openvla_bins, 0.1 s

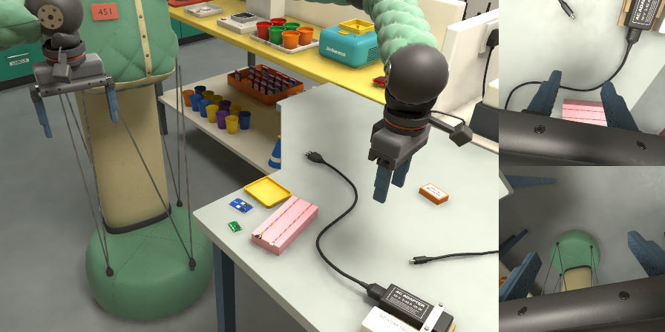R -316 -82 848, 0 82 57, -88 27 -39, 110. L 243 36 779, -1 82 57, -70 41 -59, 51. Camera 639, 0 -82 -57

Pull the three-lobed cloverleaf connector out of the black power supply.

128 128 128 128 128 128 255 124 143 119 129 124 126 102
